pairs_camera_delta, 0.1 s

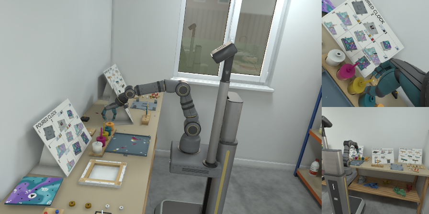R -318 72 1586, -16 91 39, -99 -13 -10, 33, tips 13 16 105, 18 62 106, 3 62 105. Base. Camera 1625, 9 -94 -34

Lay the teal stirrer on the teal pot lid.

position x=+34 y=-17 z=+57 rotation rx=-1.2 ry=+6.3 rz=+1.5 grip=+1 thumb thumb_x=+0 thumb_y=+0 thumb_z=+0 index index_x=+0 index_y=+0 index_z=+0 | base forward=+0 left=+0 turn_left=+0.0
